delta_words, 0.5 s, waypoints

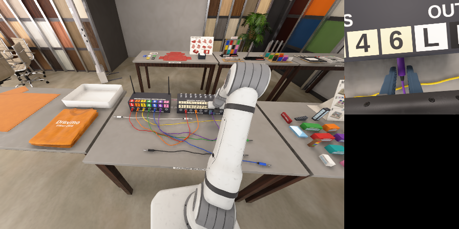R 309 592 663, 1 95 32, 100 1 -6, 19. Base. Camera 1490, 0 68 74, 100 0 0

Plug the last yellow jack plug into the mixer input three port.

R right 3 up 26 near 7 cw 1 open 5
